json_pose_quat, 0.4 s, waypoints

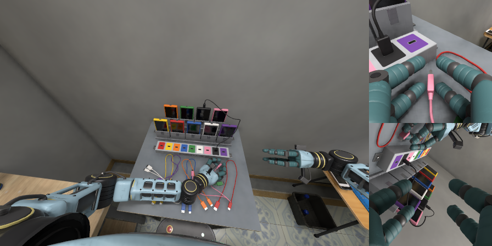R 411 -309 148, 9 97 -21, -58 22 78, 42, tips 19 -29 131, 19 29 131, -19 29 131, -19 -29 131. L 403 -132 27, 70 -63 -34, -67 -74 0, 11, tips 19 14 131, 19 -14 131, -19 -14 131, -19 14 131. Base. Camera 130 8 620, 66 9 -75, 13 -99 0
{"right": {"position": [0.411, -0.309, 0.148], "rotation": [0.227, -0.210, 0.748, 0.587], "gripper": 0.042, "thumb": [0.019, -0.029, 0.131], "index": [0.019, 0.029, 0.131], "middle": [-0.019, 0.029, 0.131], "ring": [-0.019, -0.029, 0.131]}, "left": {"position": [0.403, -0.132, 0.027], "rotation": [0.205, 0.763, -0.294, 0.538], "gripper": 0.011, "thumb": [0.019, 0.014, 0.131], "index": [0.019, -0.014, 0.131], "middle": [-0.019, -0.014, 0.131], "ring": [-0.019, 0.014, 0.131]}, "base": [0.000, 0.000, 0.000]}

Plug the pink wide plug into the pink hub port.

{"right": {"position": [0.411, -0.309, 0.149], "ring": [-0.019, -0.030, 0.131]}, "left": {"rotation": [0.204, 0.763, -0.294, 0.537], "gripper": 0.033, "thumb": [0.019, 0.027, 0.131], "index": [0.019, -0.027, 0.131], "middle": [-0.019, -0.001, 0.127], "ring": [-0.019, -0.002, 0.125]}}
